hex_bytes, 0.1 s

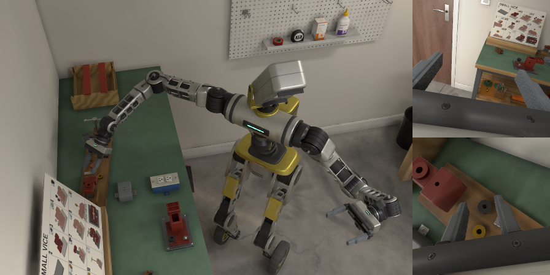R -503 1413 1201, -42 71 -56, -80 0 60, 39. L 458 1246 793, -93 7 -37, -37 4 93, 110. Base. Camera 1497, 0 71 70, 100 0 0

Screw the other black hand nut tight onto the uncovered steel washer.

7A5807856800800800A42800800800800800800000800800800
